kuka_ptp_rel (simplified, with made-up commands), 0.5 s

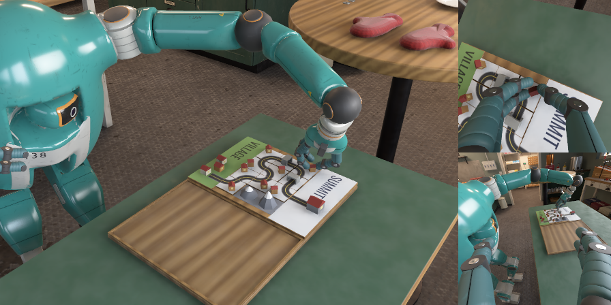R joints 55 56 18 120 128 -87 63, 383 -158 275, -10 94 -33, 99 9 -5, 126, tips 0 -75 146, 12 74 147, -12 74 147. L joints 110 69 -93 60 -83 103 42, 542 458 43, -39 24 -89, 83 52 -22, 7, tips 0 12 145, 12 -10 145, -12 -14 146. Torso joints 365. Base. Camera 1112 -282 679, -64 53 -55, 64 77 1

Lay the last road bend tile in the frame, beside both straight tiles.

R: PTP_REL {A1 -0.05, A2 0.01, A3 0.06, A4 0.04, A5 0.03, A6 0.00, A7 0.01}
L: PTP_REL {A1 1.19, A2 0.60, A3 0.29, A4 0.44, A5 -0.03, A6 1.42, A7 -0.02}
L: GRIP(16.6)
L: SET_thumb({thumb_x 0.0, thumb_y 5.8, thumb_z 0.8})
L: SET_index({index_x 0.0, index_y -4.1, index_z 0.2})
L: SET_middle({middle_x 0.0, middle_y -6.8, middle_z 1.2})
